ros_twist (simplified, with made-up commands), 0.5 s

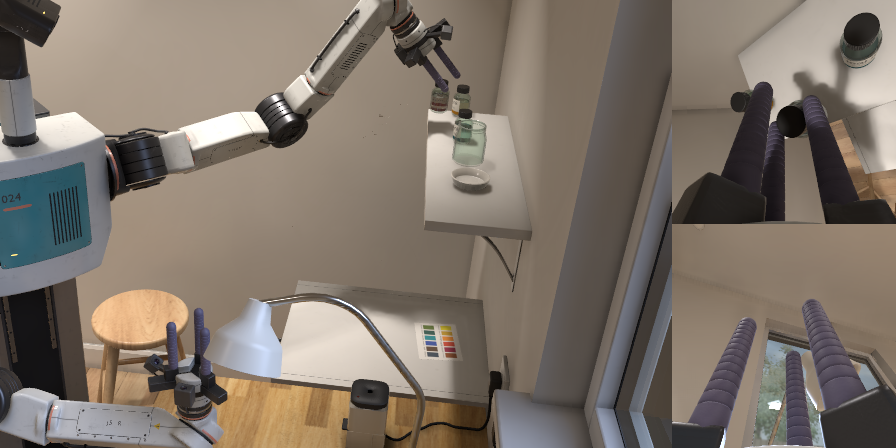R 579 82 370, 0 0 100, -35 -94 0, 52. L 353 894 601, 37 55 -75, 52 -79 -32, 35. Camera 1595 -473 1202, -67 57 -48, 62 78 5

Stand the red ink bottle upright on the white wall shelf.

right_twist: {linear: {x: -0.001, y: 0.000, z: 0.000}, angular: {x: 0.00, y: 0.00, z: 0.00}}
right_gripper: {position: 0.052}
left_twist: {linear: {x: 0.033, y: 0.039, z: -0.052}, angular: {x: 0.00, y: 0.00, z: 0.08}}
left_gripper: {position: 0.026}
